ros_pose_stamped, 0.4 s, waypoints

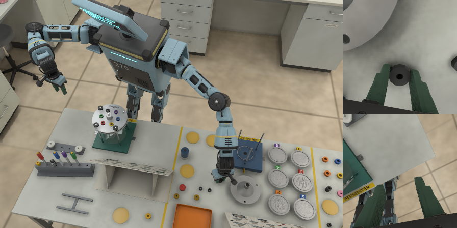R 388 -276 310, -1 1 -100, -1 -100 -1, 44. L 352 705 15, 1 0 -100, 72 -69 1, 29. Base. Camera 1058 748 1539, -53 -26 -81, -45 89 0
right_pose: {position: {x: 0.3884, y: -0.2758, z: 0.3096}, orientation: {x: -1.000, y: 0.003, z: 0.006, w: 0.004}}
right_gripper: {position: 0.0437}
left_pose: {position: {x: 0.3525, y: 0.7045, z: 0.0152}, orientation: {x: 0.920, y: 0.392, z: 0.004, w: 0.003}}
left_gripper: {position: 0.0287}
base: {forward: 0.0000, left: 0.0000, turn_left: 0.000}

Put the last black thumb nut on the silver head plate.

left_pose: {position: {x: 0.3523, y: 0.7022, z: 0.0222}, orientation: {x: 0.918, y: 0.396, z: 0.004, w: 0.003}}
left_gripper: {position: 0.0000}
base: {forward: 0.0001, left: -0.0001, turn_left: 0.000}
